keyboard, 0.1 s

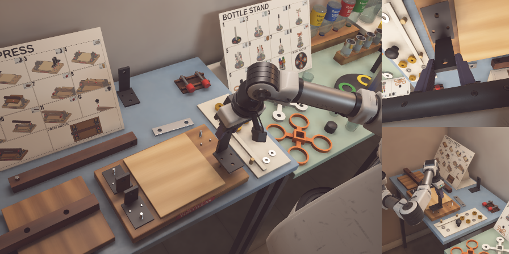R 177 715 634, -14 97 21, -83 0 -55, 35. Base. Camera 1666, 9 74 66, 99 -12 0

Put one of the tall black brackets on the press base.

> f3 x35
